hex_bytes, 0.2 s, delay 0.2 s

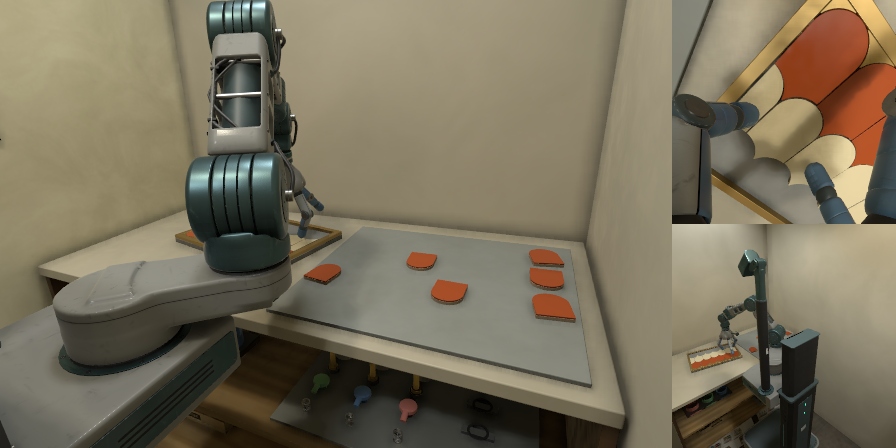R -135 324 921, 2 100 4, -79 -1 62, 67, tips 0 -43 157, 124 0 139, 0 43 158, -124 0 138. Base. Camera 379, -2 33 94, 100 5 0

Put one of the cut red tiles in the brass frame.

80078A7C5800800800A418008307F28008008008007887E5825800817800800800
